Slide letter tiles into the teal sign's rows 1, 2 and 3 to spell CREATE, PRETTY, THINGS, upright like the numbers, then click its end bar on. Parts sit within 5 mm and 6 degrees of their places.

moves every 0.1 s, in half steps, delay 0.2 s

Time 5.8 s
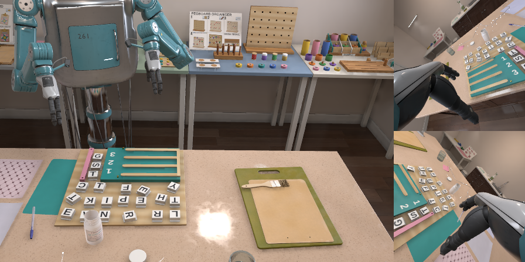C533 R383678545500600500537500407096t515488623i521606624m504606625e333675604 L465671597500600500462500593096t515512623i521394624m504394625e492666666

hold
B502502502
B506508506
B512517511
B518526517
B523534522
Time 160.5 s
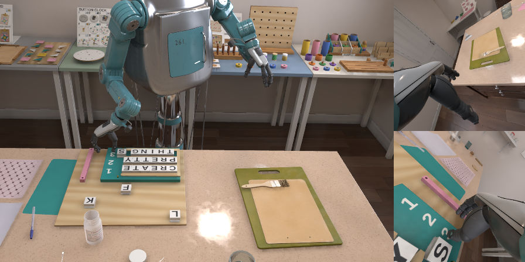C533 R418731565500600500400500494045t515517624i521577625m504577625e415677633 L575671621500600500433500574096t515512623i521394624m504394625e576666695

R515504500
R525500502
R533500501
R538502502
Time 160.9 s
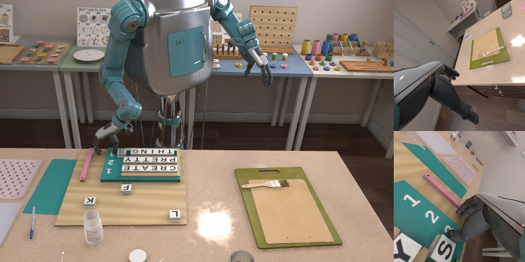C533 R421732565500600500400500494045t515517624i521577625m504577625e416677633 L574671621500600500433500574096t515512623i521394624m504394625e576666695

R536500503
R525500502
R515500500
hold
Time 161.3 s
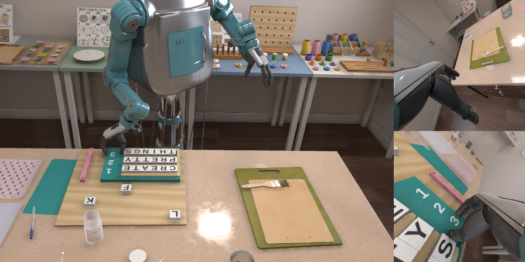C533 R428733565500600500400500495045t515517624i521577625m504577625e421679632 L575671621500600500432500574096t515512623i521394624m504394625e576666695

hold
Rt500498500
Rt500497500
hold
R500496500t500504500i500495500m500495500
R498490501
R498480501i500495500m500495500
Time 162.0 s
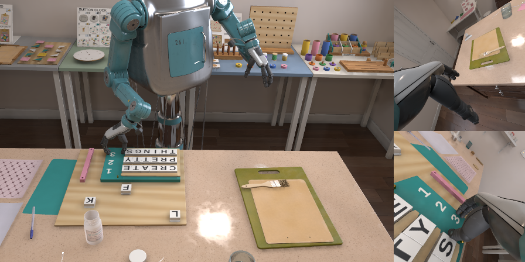C533 R429733565500600500400500494043t515519624i521577625m504577625e421679632 L574671621500600500433500574096t515512623i521394624m504394625e576666695

R496468499t500499500i500499500m500499500
R487468489t500507499i500495499m500497499
R470478475t500501500i500498500m500498500e480500479
R446492452t500504500i500497500m500498500e470500465
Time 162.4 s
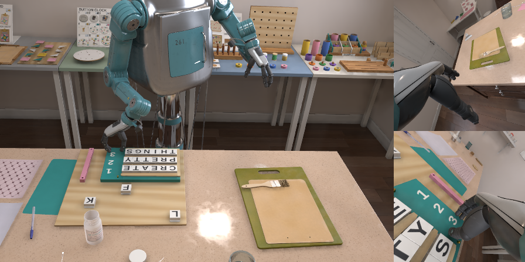C533 R429728565500600500400500494034t515522624i521571625m504571625e421679632 L575671621500600500432500574096t515512623i521394624m504394625e576666695

R421500430t501512497i500492498m500495499e462498452
R410508421t500503500i500498500m500499500e463494446
R412514426t499497501i500503501e465492447
R433518443
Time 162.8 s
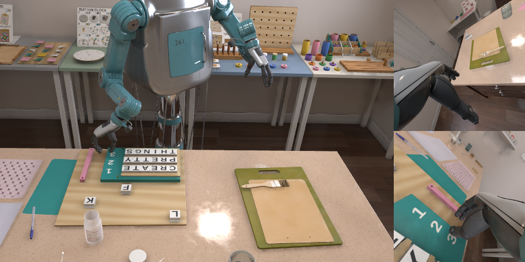C533 R415726554500600500400500494019t516531623i521564624m504567625e413678622 L575671621500600500433500574096t515512623i521394624m504394625e576666695

R460520465498498501500
R483518484t500498500
R495512495
hold
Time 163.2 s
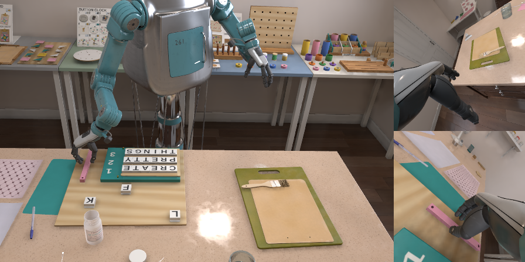C533 R404730544500600500400500494028t515526624i521569626m504568625e410677616 L574671621500600500433500574096t515512623i521394624m504394625e576666695

hold
hold
R499506498t500502500i500498500
R499512498500502500500t501507499i500495499m500498500
R499518498t500502500i500498500m500499500
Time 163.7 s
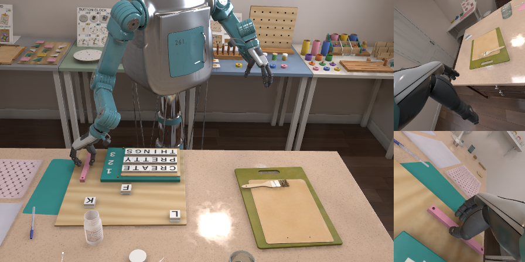C533 R403731543500600500400500494029t515525624i521569626m504568625e410677616 L575671621500600500433500574096t515512623i521394624m504394625e576666695

R499524498m500499500
R498522501
R500514500
R500508500t500499500
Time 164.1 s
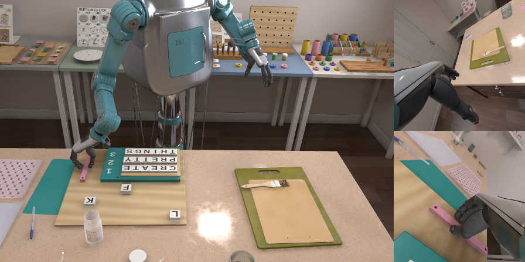C533 R403736543500600500400500495024t515528624i521566626m504567625e411678615 L575671621500600500433500574096t515512623i521394624m504394625e576666695

hold
R500500500
hold
hold
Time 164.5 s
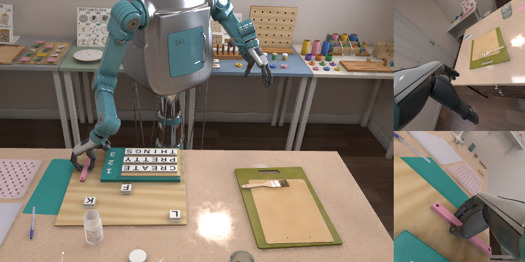C533 R403737543500600500400500495025t515527624i521567626m504567625e412678615 L575671621500600500433500574096t515512623i521394624m504394625e576666695

R501500502t500505500i500494500m500495500
R499500504
Ri500494500m500495500
Rt500504500i500496500m500495500
Rt500504499i500496499m500499500
Rt501512497i499492497m500498499
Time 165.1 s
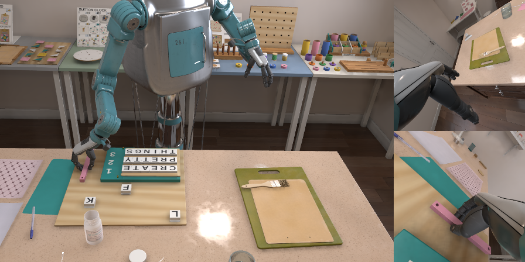C533 R403737543500600500400500495016t515531625i521561626m504561625e411678615 L575671621500600500433500574096t515512623i521394624m504394625e576666695

R500496500t502519493i499487495m500496497
R500488500t502520493i499487495m500495497
R500470500t502520493i499485495m500493498
R502454499
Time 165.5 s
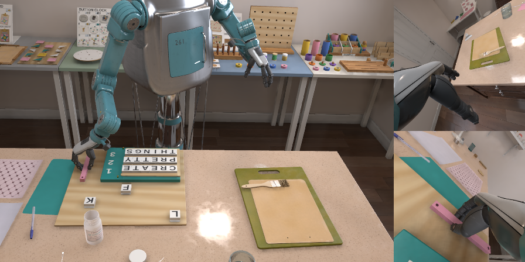C533 R403736543500600500400500495013t515533624i521560626m504561625e411678616 L575671621500600500433500574096t515512623i521394624m504394625e576666695

R506446500
R513448501m501494497e492496494
R532462502e502500491
R552478503t502518494i500487495
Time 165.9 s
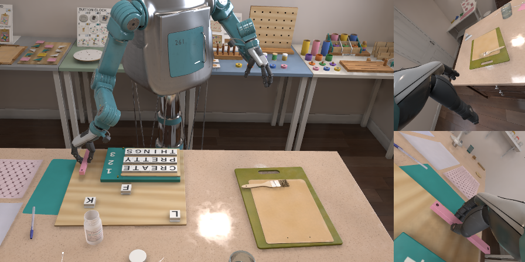C533 R404725543500600499400500495013t515533624i521560626m504561625e410677616 L575670621500600500433500574096t515512623i521394624m504394625e576666695

R569492504
R580498505
R584500504
R582500505
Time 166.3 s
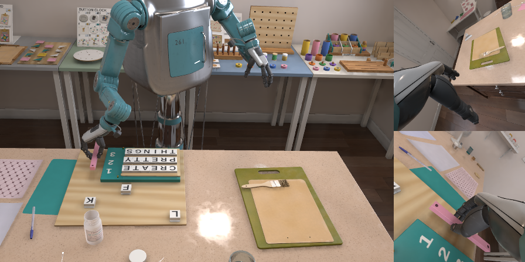C533 R415723544500600500400500495013t515532624i522559626m505561625e414679614 L575671621500600500432500574096t515512623i521394624m504394625e576666695

R574502505
R563502504e550510495
R542504501e541508499
R523506500
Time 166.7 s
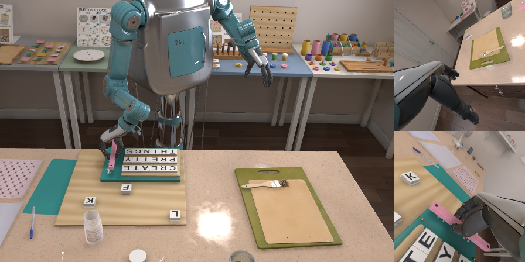C533 R432723545500600500400500494013t515532624i522559626m505561625e424681612 L575671621500600500432500574096t515512623i521394624m504394625e576666695

R508506500
R502506501
R500506500
hold
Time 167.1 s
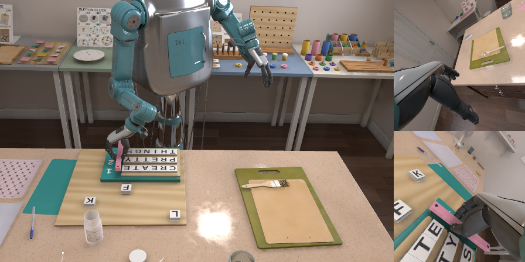C533 R436724545500600500400500495013t515532624i522559626m505561625e429683612 L575671621500600500432500574096t515512623i521394624m504394625e576666695

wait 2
R500502500500502500500
R499506498500506500500t503518494
R499514498500508500500
R499520498500506500500
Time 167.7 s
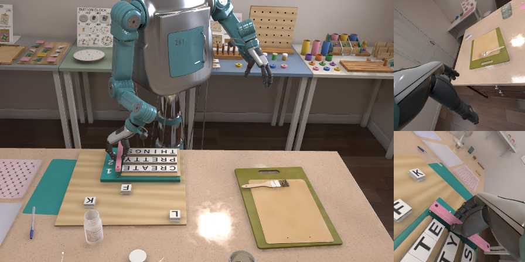C533 R436725545500600500400500496013t515532624i522559626m505561625e430683612 L574671621500600500433500574096t515512623i521394624m504394625e576666695

R499518498500504500500
R499510498
R500504500
hold
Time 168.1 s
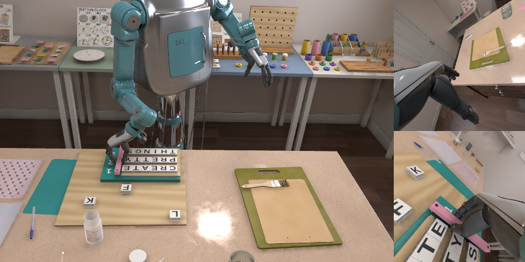C533 R436728545500600500400500500013t515532624i522559626m505561625e432683611 L575671621500600500433500574096t515512623i521394624m504394625e576666695

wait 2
R500500500500498500500
R500502500500496500500
R500506500
R500510500
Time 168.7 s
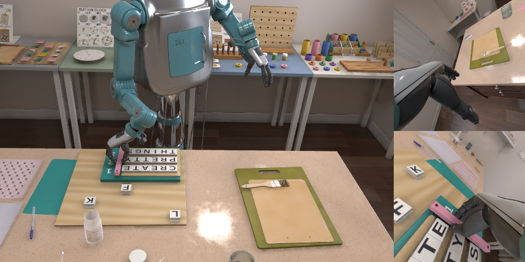C533 R436729545500600500400500499013t515532624i522559626m505561625e431683612 L575671621500600500433500574096t515512623i521394624m504394625e576666695

R500512500
R500512500
R500508500
Rt504519494i498487495
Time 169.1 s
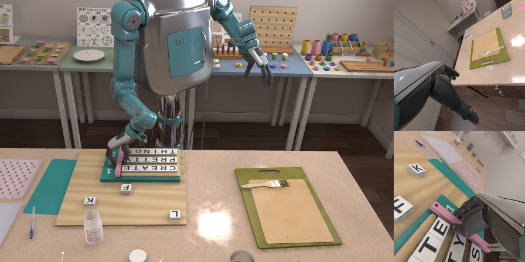C533 R436730545500600500400500498013t515532624i522559626m505561625e431683612 L575671621500600500433500574096t515512623i521394624m504394625e576666695

hold
hold
Rt502510497i500493498m500497499
R500500500t501500500i501500500m500499500
Rt500499500i501501500m500501500
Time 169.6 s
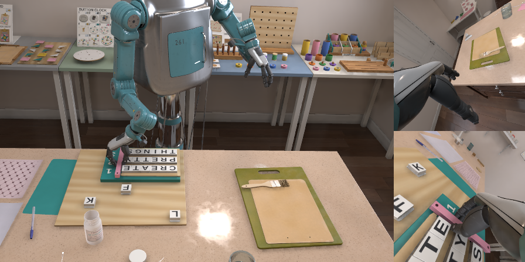C533 R436731545500600500400500498013t515532624i521560626m505561625e431683612 L575671621500600500433500574096t515512623i521394624m504394625e576666695

Rt500498500i500501500m500502500
Rt500498500i500502500m500502500
R500498500t500497500i500502500m500503500
R500490500t500496500i500504500
